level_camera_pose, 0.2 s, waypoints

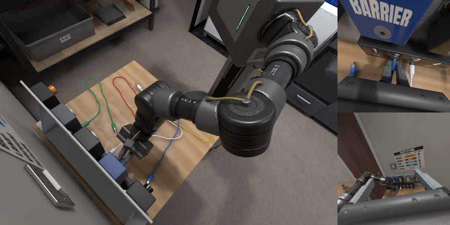R 23 155 673, -36 7 -93, -93 8 37, 110. L -70 651 169, -43 76 -48, -75 0 67, 14. Base. Camera 699, 12 86 49, 99 -14 0
R506539418464507407407508537110 L483663292457576452425500567014 B500500500

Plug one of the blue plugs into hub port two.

L483663292457576452425500567034
